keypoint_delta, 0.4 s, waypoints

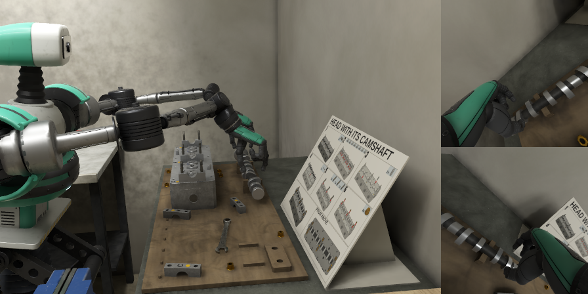R 82 383 1182, 1 100 -9, 100 0 7, 27, tips 15 17 124, 16 75 126, 6 44 74, -10 40 66, -22 39 60. L 64 385 1466, -1 100 8, -100 0 -7, 27, tips 15 -18 124, 15 -76 125, 6 -43 75, -10 -40 67, -21 -39 60. Base. Camera 1341, -1 26 97, 100 5 0

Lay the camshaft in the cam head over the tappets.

R502558500495499500504499500t500500500i500500500m500500500r500501500l500500500 L500556500496500499505500500i499500500m500500500r500500500l500500500 B500500500
